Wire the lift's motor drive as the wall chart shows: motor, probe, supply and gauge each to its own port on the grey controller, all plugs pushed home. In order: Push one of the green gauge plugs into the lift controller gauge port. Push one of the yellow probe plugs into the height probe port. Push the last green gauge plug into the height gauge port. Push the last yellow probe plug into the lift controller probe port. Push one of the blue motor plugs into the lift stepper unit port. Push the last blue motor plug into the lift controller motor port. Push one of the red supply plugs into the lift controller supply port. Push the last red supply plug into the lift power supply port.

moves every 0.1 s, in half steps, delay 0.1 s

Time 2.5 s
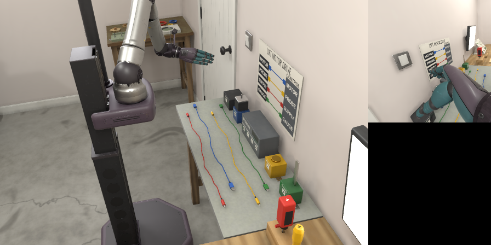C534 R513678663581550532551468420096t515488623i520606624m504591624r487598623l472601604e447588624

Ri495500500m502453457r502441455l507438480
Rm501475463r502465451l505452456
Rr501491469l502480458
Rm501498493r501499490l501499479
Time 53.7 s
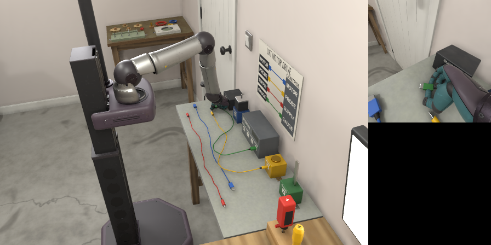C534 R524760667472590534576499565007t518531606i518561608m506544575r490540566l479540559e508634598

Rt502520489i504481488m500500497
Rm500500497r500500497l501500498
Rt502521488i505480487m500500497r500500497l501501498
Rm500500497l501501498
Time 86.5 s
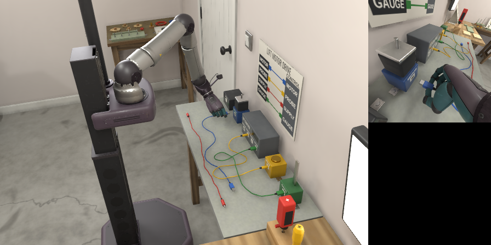C534 R535750628540591510524500403005t519533606i518560608m506546562r490543556l478542550e489623622

hold
R504500497
hold
hold
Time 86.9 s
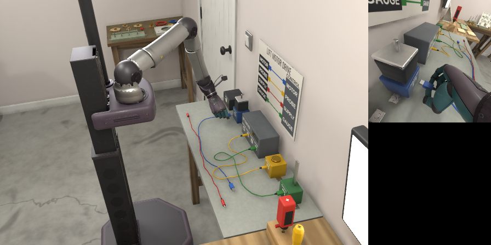C534 R537751628540591507518500402005t519533606i518560608m506546562r490543556l478542550e490625621

hold
hold
R504498500499494502500
R510500503498488504500
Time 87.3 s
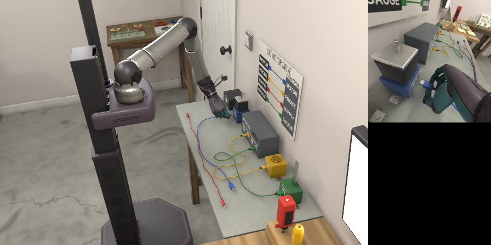C534 R537751628540591508518500402005t519533606i518560608m506546562r490543556l478542550e490625621

R513500505499488502500e498502504
R514500503
R512498502500496500500
R509498500
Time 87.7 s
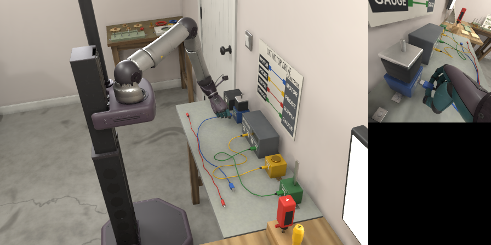C534 R539751629539592509523500403005t519533606i518560608m506546562r490543556l478542550e490625621

R507498499
R507498499
R507498499500510500500
R507498499500518500500
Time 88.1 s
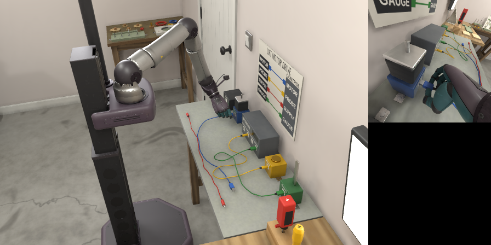C534 R541751629539592509524499403005t519533606i518560608m506546562r490543556l478542550e491625621

R507498499500520500500t500507496i502490494m500500501
R505498498t500509495i502488493
Rt501511494i503486491
Rt502513493i504484490
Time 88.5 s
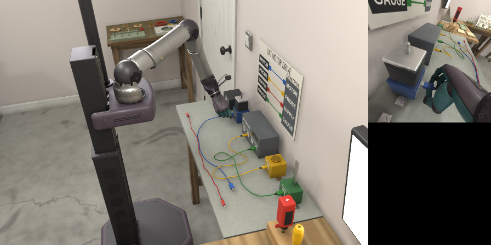C534 R542751629539592505515499401005t517533606i518560608m506546563r490543556l478542550e492627620

Rt502515491i504482488
Rt503518490i505481487
hold
R505498498
R509498500
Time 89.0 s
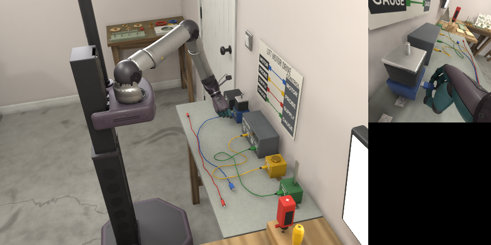C534 R542751629539592505515499401005t517533606i518560608m506546563r490543556l478542550e492627620

R513498500
R513498500
R513498500
R515498501
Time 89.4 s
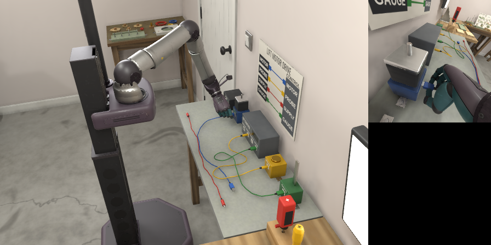C534 R543751629539592505515499401005t517533606i518560608m506546563r490543556l478542550e493628620

R517496502
R519496503
R520496501
R520496501
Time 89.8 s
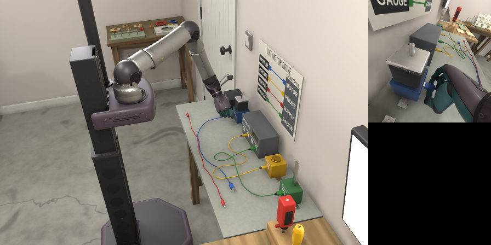C534 R544751630539592505515499401005t516533606i518560608m506546563r490543556l478542550e493629619

R518496501
R520496501
hold
R517496502501500498500
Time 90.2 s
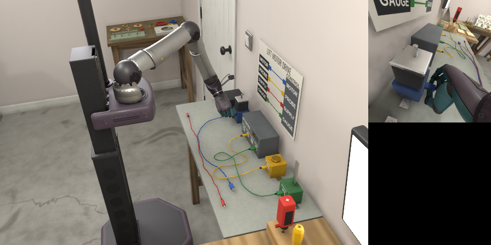C534 R545751630539592505515499401005t515533606i518560608m506546563r490543556l478542550e494629619

hold
hold
hold
R504498497t503509496i502489494
R496498495500500500500t501500500i500499500
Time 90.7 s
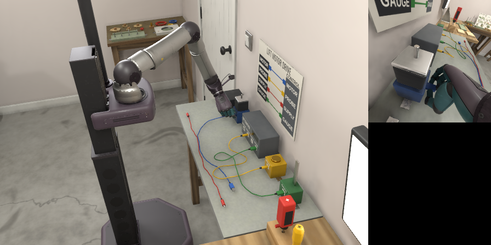C534 R545751630539592505514499401005t515533606i518560608m506546563r490543556l478542550e494629619

R493498496t500498500i500502500
Rt500495501i500505500
hold
R495494497t500498500
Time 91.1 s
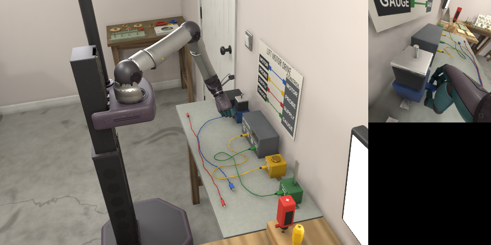C534 R545751630539592505514499401010t515530607i518563608m506546563r490543556l478542550e494629619

R489478494500502500500t501500499i499501500m500499505r500499502l500499501
R484460487500508500500t502500500m500499506r500498506l501498505
R479448459500520500500t502500500m500500506r500499504l501498506
R475446428501532498500t502498500i500503500m500500505r500497504l500499504e502446471
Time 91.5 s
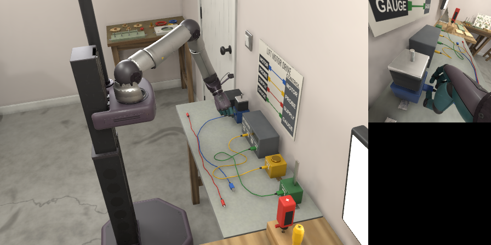C534 R543747628539592503511499401011t516529607i517565608m506545569r490541560l478540555e493624618

R476456394501542498500t501498500m500499505r500498504l500500502e507446461
R477464374501546498500i500502500l500500502
R479472362500548500500m500499502
R481478358500548500500r500500502l500500502
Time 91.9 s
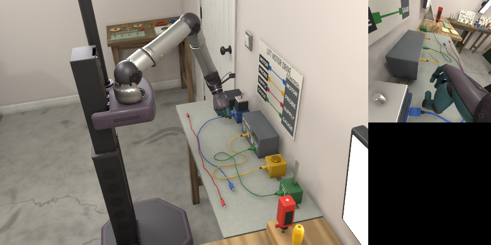C534 R540741610540592495488500401014t517527607i517568608m506544574r490539564l478540558e495616611

R483484355500546500500r500501502
R484488353500546500500l501500501
R484492353500546500500l501499501e527484437
R484496353498546499500
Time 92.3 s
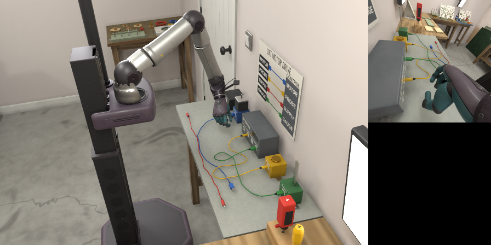C534 R537739587537592485463500407014t517526607i517568608m506543574r490540566l479540559e499612600

R486498354498544499500
R486502354498544499500
R488504353501544498500
R486508354501544498500
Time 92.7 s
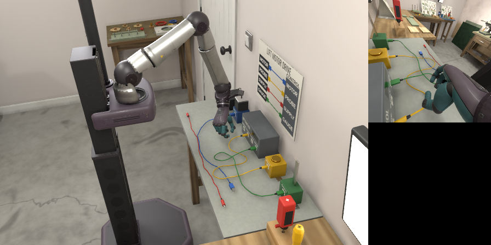C534 R535739567534591477445499417014t517526607i517568608m506543574r490540566l479539560e502611593

R487512352500544500500
R486516354500544500500e528520418
R487520355500546500500
R487524355498546499500
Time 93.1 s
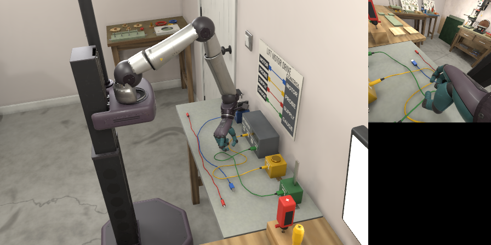C534 R533741544528591470426500433014t517526607i517568608m506543574r490540566l479539560e507612579

R487530356498546499500
R487536359498546499500
R487542368498546499500
R488548382500546500500
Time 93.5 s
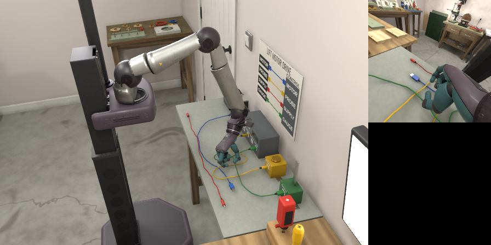C534 R530747519518591462410500456014t517526607i517568608m506543574r490540566l479539560e512620560

R489546410501540498500
R492542439501530498500
R495528468499518497500
hold
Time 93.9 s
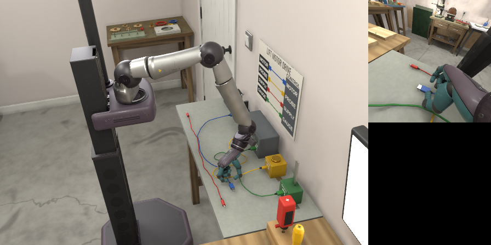C534 R529753507511591460404500474014t517526607i517568608m506543574r490540566l479539560e513629549

hold
hold
R500500500500500500500
hold
hold
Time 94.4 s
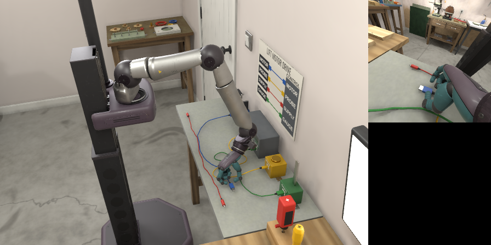C534 R529754506511591459403500475014t517526607i517568608m506543574r490540566l479539560e513630549

R499508502
R501516503500498500500
R500526504
R501528503
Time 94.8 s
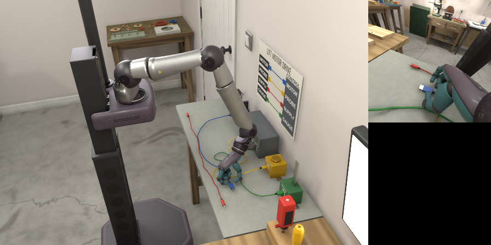C534 R529756506511591459403500475014t517526607i517568608m506543574r490540566l479539560e514632549

R499524502
R500518500500500500500
hold
hold
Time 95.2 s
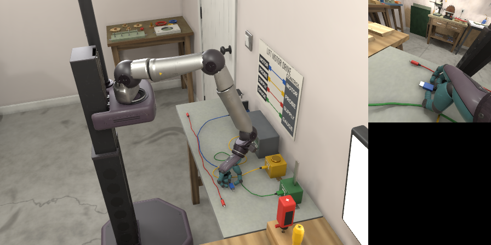C534 R529760506511591459403500474014t517526607i517568608m506543574r490540566l479539560e514635549

hold
Rt500505500i500495500
R497500501
Ri500495500
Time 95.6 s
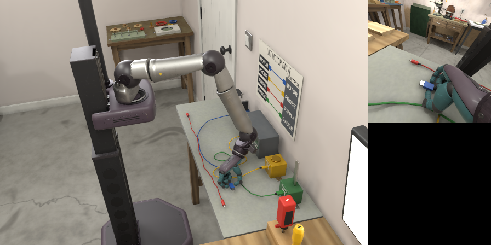C534 R529760506511591459403500474011t517529607i517565608m506543574r490540566l479539560e514635549

Ri501495500
Rt500501500i501495500
Rt500502500i501495500
R498500499t500502499i500496498
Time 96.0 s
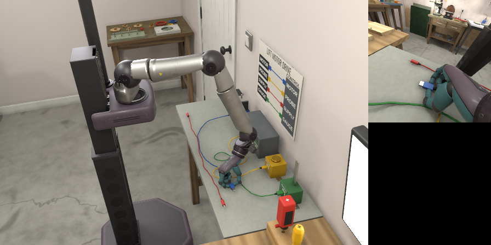C534 R529760507511591459403500474006t518531607i518560609m506543574r490540566l479539560e514635549

Rt501512494i502488493m500500498r500500497l500500498
Rt502520489i504481488m500500497
Rt502520489i504481488m500500497r500500497l501500497
Rt501516492i503484491m500500497r500500497l501501497
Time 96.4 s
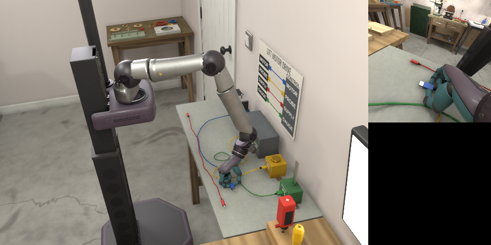C534 R529760507511591459403500474004t518532607i518559608m507543571r490540564l479539558e514635549

Rt501515492i503485491m500500497r500500497
Rt501511495i502488494m500500497r500500497l500500498
Rm500500497r500500497l500500498
Rt501513493i501486492m500500497l500500498
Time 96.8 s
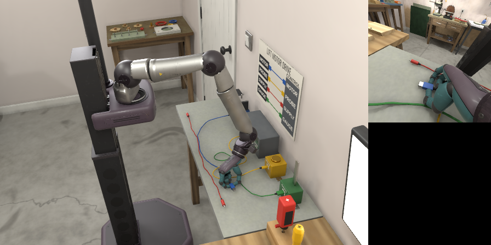C534 R529760507511591459403500474004t518532607i520558609m507543567r490540560l479540554e514635549

Rt501511494i500488493m500500497r500501497l500501498
Rm500500497l500501498
Rt502513493i497487492m500501498
Rt501512494i502487492r499501499l500501499
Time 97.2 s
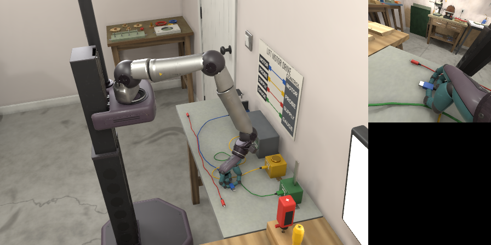C534 R529760506511591459403500474004t518533607i518559609m507543564r490541557l478541552e514635549

Rt501514492i503485491m500501499
R498488504500498500500t502517491i504482489r500502499
R498470508500492500500t502519489i504481487
R500448525500482500500t502517491i503483489l500500499
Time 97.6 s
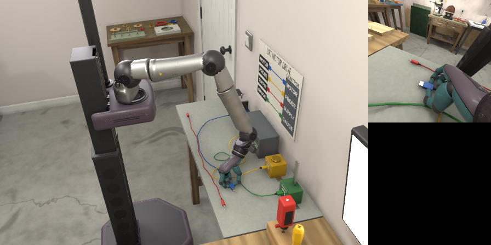C534 R529759507511591459404500473004t518533607i519559609m507545563r490543556l478542551e514634549

R503434549500470500500t501512494i502487492m500501499r499501499
R504428577500460500500t501511494i502488493
R504430598502452501500
R504434611502450501500
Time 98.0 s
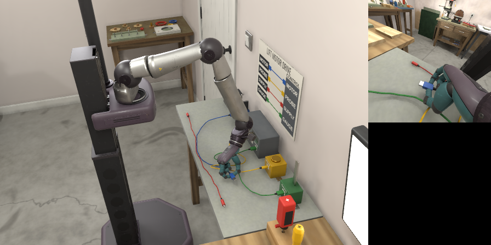C534 R531748517519591462410500456005t517533607i518559609m507546562r489543555l478542550e512622558

R503442617502448501500
R503450622500448500500e470442598
R502458624500448500500e468452597
R503466624500448500500e468460594
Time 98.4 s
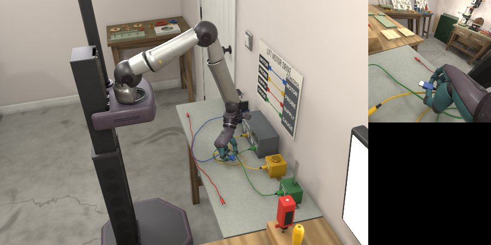C534 R532740536528591469427500432005t517533607i518559609m507546562r489543555l478542550e508611573

R503474624502448501500e467470587
R504484623502448501500
R504490623502448501500
R506500619500448500500
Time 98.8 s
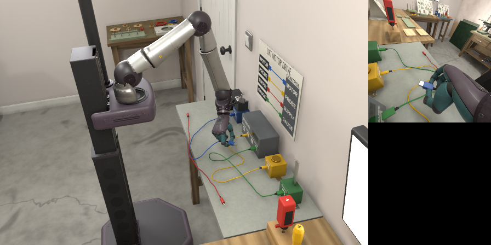C534 R533737556535591479448500414005t517533607i518559609m507546562r489543555l478542550e503607586

R508506616500448500500
R510516612500448500500
R510524608500448500500
R515532603502448501500
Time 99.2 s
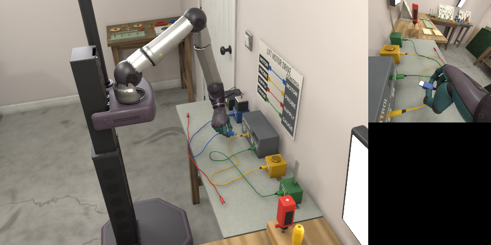C534 R535738572539591488471500404005t517533607i518559609m507546562r489543555l478542550e500607594

R519540596502448501500
R525548584502448501500
R530552571500450500500i502487493m500499501r500500501e494552554
R532548554500458500500t502514493i503485491e495546543
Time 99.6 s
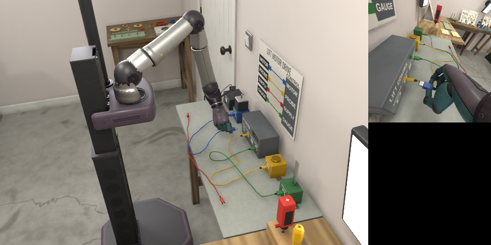C534 R539746589540592501502500400005t517533607i518559609m507545562r489543555l478542550e498615605

R532538538500466500500t502516491i504483489
R525524520500478500500t502518490i504482488
Rt502516491i504483489r500500499
Rt501511494i503488493m500501499
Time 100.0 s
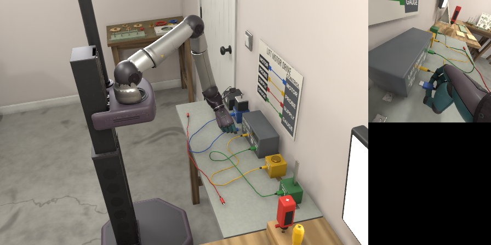C534 R543751594539592506517500401004t518533607i518559609m507545563r489543556l478542550e498619609

hold
hold
Rm500500501
hold
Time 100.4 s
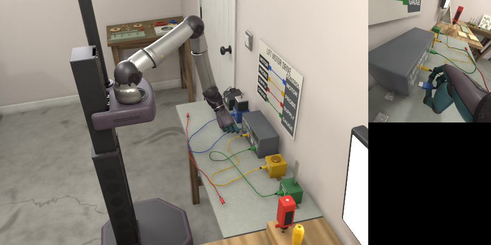C534 R544751594539592507518500402004t518533607i522558609m507546562r490543555l478542550e498620609

R499498497500502500500
R505498498502514501500
R513498500501526503500
R515498501501528503500
R514498503
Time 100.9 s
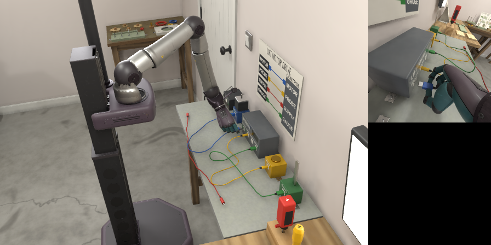C534 R545751594539592504510500401004t518533607i522559609m507546563r490543555l478542550e500620607

R511500501501508503500
R509498500
R507498499
R507498499t502511495i499488493
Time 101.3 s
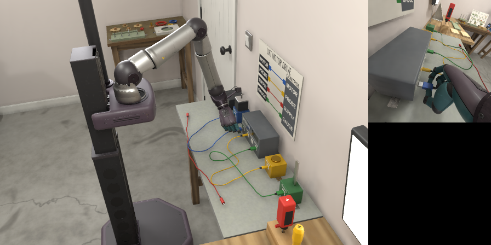C534 R547751595538592502505500400004t518533607i522559609m507546563r490543555l478542550e501621605

R507498499
R509498500
Rt503512494i500487492l501500501
Rt503514493i500485491
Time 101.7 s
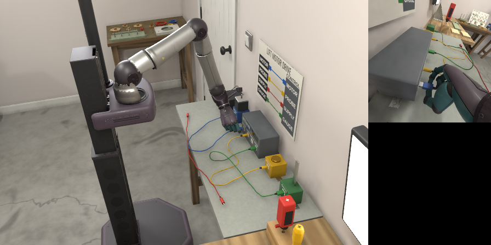C534 R548751595538593502505500400004t517533607i521559609m507546563r490543555l478542550e501621605

Rt503516491i500483489
Rt503518489i500481487
Rt504520488i501480486
Rt505522486i504478484
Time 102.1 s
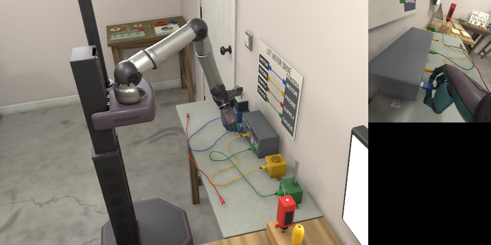C534 R549751595538593502505500400004t517533607i519559609m507546563r490543555l478542551e501622605

Ri504478484
R502498496
R505498496500498500500
R506498497500496500500
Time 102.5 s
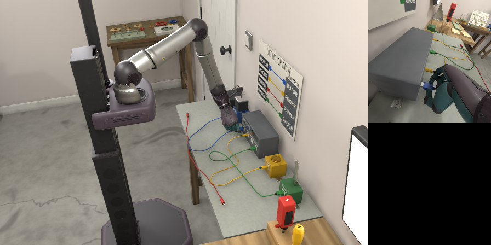C534 R549751595538593502505500400004t517533607i518559609m507546563r490543555l478542551e501622605

R511498497
R513498498
R516498500
R516498500
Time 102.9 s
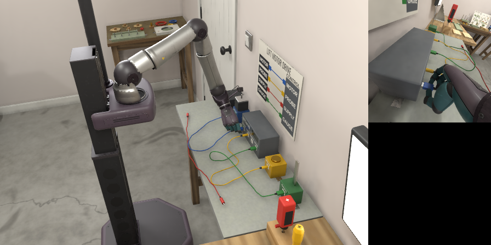C534 R549751595538593503507500400004t517533607i518559609m507546563r490543555l478542551e501622605

R518498501
R520498501
R522498501
R522498501
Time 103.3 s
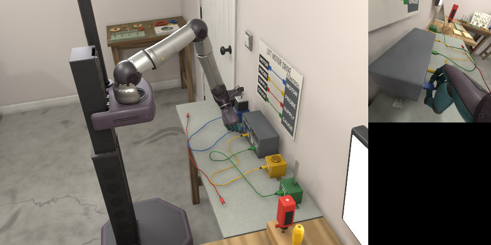C534 R551751596538593503507500400004t516533607i518559609m507546563r490543555l478542551e502622604

R522498501
R521498502
Rt505522487
hold
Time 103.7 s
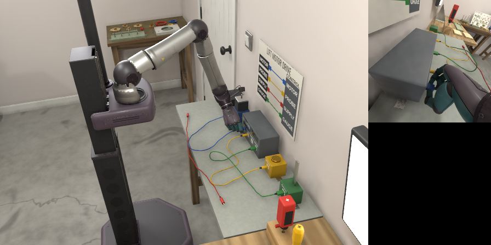C534 R552751596538593503507500400004t514533606i518559610m507546563r490543555l478542551e502623604

hold
hold
R504498497t506518489i504480486
R496498495t503508496i502491495
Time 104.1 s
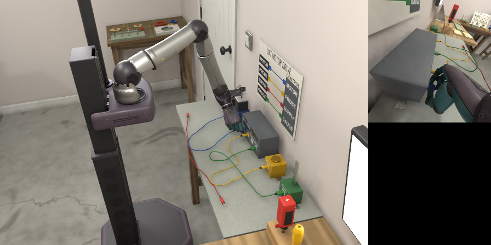C534 R552751596538593503506500400004t513534606i518559610m507546563r490543555l478542551e502623604

R493498496t500499500i500501500
R493498496t499497501i499503500
Rt499495501i499505500
R493494496t502493500i499507499m500499504r500498504l500499503
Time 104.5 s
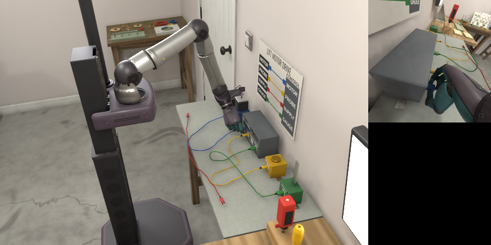C534 R552751596538592503507500400007t513531607i518561610m507546563r490543555l478542551e502622604

R489478494500502500500t503495500i499504499m500498507r500499503
R483460486500506500500t504500500i500501499m500498507r500498506l501498506
R472450460501520498500i500499499m500500506e489452483
R462448427501532498500i500500499m500500504r500500502l500500503e493448471
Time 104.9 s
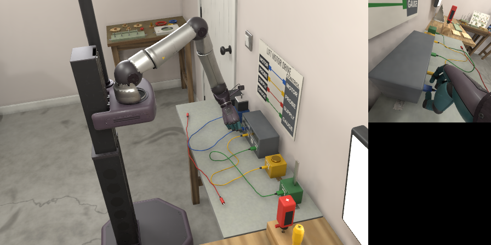C534 R549746594538592502503500400012t517527607i517566609m507543571r490541562l479539557e501618603

R458456396501542498500m500500503r500500502l500500502e499454459
R455464376500546500500r500500502
R457474365500548500500
R457480361500548500500r500500502l501500501
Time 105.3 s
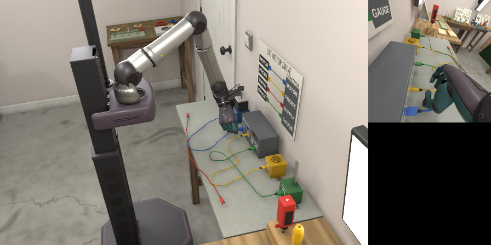C534 R543740576538592493480501402012t517528607i517566608m507543574r490541564l478539559e501611595

R458486359498546499500
R458490359498546499500
R461496358498546499500r500499501
R461500358499546497500e519500431
